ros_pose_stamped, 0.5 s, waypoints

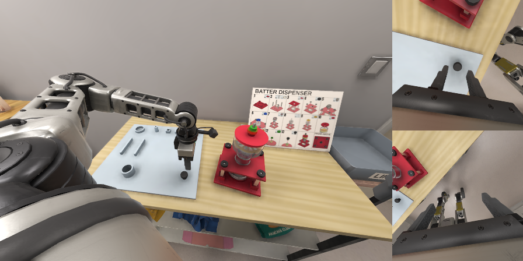R 365 -172 330, 0 0 -100, 0 -100 0, 110. L 337 274 121, 0 0 -100, -84 -54 0, 44. Base. Head 39 39. Camera 107 54 531, 60 49 -63, 63 -78 0
right_pose: {position: {x: 0.3654, y: -0.1723, z: 0.3296}, orientation: {x: -1.000, y: 0.000, z: 0.000, w: 0.001}}
right_gripper: {position: 0.1100}
left_pose: {position: {x: 0.3368, y: 0.2738, z: 0.1213}, orientation: {x: -0.879, y: 0.477, z: -0.002, w: 0.000}}
left_gripper: {position: 0.0440}
base: {forward: 0.0000, left: 0.0000, turn_left: 0.000}
head: {pan: 0.678, tilt: 0.682}

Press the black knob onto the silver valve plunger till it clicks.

right_pose: {position: {x: 0.3654, y: -0.1724, z: 0.3296}, orientation: {x: -1.000, y: 0.000, z: 0.000, w: 0.001}}
left_pose: {position: {x: 0.3201, y: 0.2906, z: 0.0664}, orientation: {x: -0.879, y: 0.477, z: -0.002, w: 0.001}}
